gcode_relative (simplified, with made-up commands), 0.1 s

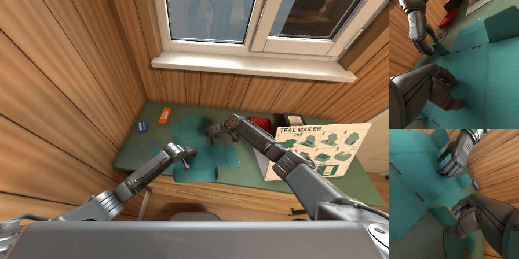R 560 -107 49, 28 0 -96, -5 100 -1, 26, tips 12 20 104, 18 58 105, 4 59 105, -10 59 102, -23 61 92. L 435 22 16, -4 4 -100, -72 69 5, 39, tips 13 -13 105, 18 -65 105, 3 -66 105, -10 -66 102, -23 -67 92. Base. Head 0 54. Camera 123 0 721, 59 0 -81, 0 -100 0

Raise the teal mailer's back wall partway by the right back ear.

T2 G91 G1 X0.0 Y0.0 Z0.0 A0.0 B0.0 C0.0 S43.3
